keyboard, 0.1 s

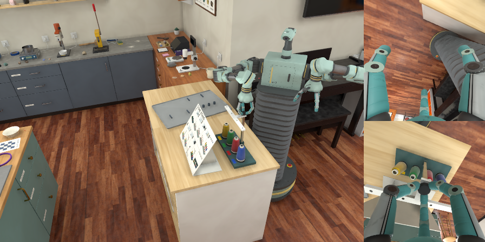R 344 928 1400, -1 100 0, 3 0 -100, 21, tips 0 -19 146, 16 9 145, -16 9 146. L 724 855 1362, 0 100 0, -90 0 43, 142, tips 0 82 147, 71 -41 147, -71 -41 147. Base. Camera 1232, -3 57 82, 100 5 0

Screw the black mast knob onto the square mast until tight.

R> d1 w1 x15
